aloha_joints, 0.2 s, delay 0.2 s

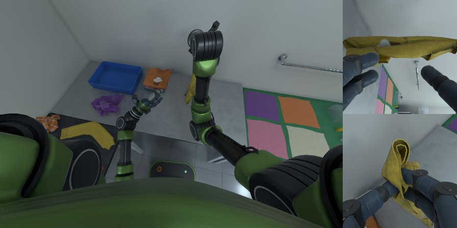R joints -23 36 126 -13 -94 135, 630 -104 433, 62 -39 -68, -68 -70 -22, 0, tips 0 -7 146, 12 5 147, -12 6 147. L joints 9 -22 126 120 -55 70, 483 103 265, 78 -62 -12, -5 -25 97, 50, tips 0 34 145, 12 -33 147, -12 -33 146. Torso joints 598. Base. Head 5 62. Camera 97 7 784, 47 4 -88, 9 -100 0
[0.157, -0.389, 2.203, 2.087, -0.961, 1.215, 0.39, 0.000, 0.034, 0.145, 0.012, -0.033, 0.147, -0.012, -0.033, 0.146, -0.403, 0.622, 2.200, -0.227, -1.648, 2.362, 0.00, 0.000, -0.007, 0.146, 0.012, 0.005, 0.147, -0.012, 0.006, 0.147, 0.598, 0.000, 0.000, 0.000, 0.089, 1.083]

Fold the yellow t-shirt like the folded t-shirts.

[0.066, -0.406, 2.235, 2.088, -0.857, 1.152, 0.39, 0.000, 0.034, 0.145, 0.012, -0.033, 0.147, -0.012, -0.033, 0.146, -0.464, 0.654, 2.108, -0.489, -1.595, 2.514, 0.00, 0.000, 0.011, 0.136, 0.012, -0.011, 0.140, -0.012, -0.009, 0.140, 0.598, 0.000, 0.000, 0.000, 0.089, 1.083]
